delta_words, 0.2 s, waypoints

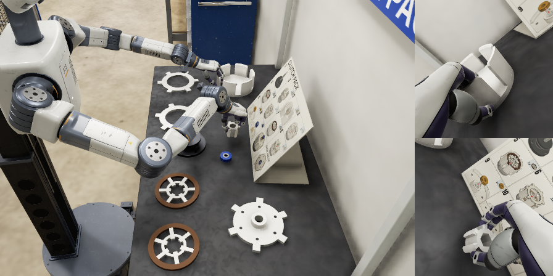R 105 874 1030, 0 100 0, 81 0 58, 40, tips 15 19 124, 24 76 125, 6 73 125, -10 43 57, -21 41 52. L 58 910 1383, 41 91 -2, -91 41 4, 12, tips 15 -32 125, 21 -63 126, 4 -55 126, -13 -56 122, -28 -58 109. Base. Camera 939, 1 67 74, 100 -1 0

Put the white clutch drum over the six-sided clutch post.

R up 1 close 15t500507499i499493499m500499500r500500500l500500500 L left 3 up 12 near 4 cw 1 close 12t503469487i500516494m501507496r501506498l501501499 B500501500
